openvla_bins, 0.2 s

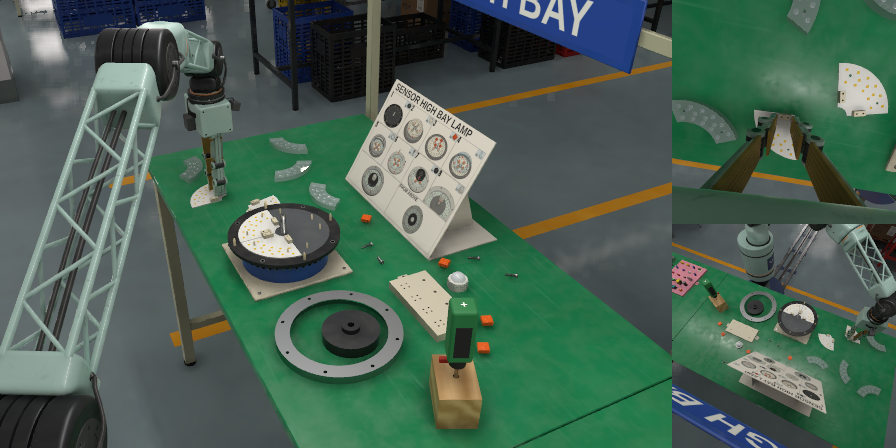R -314 -106 1795, 1 84 54, 48 47 -74, 28. Camera 913, -1 -84 -54

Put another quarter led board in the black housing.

128 128 129 128 128 128 41
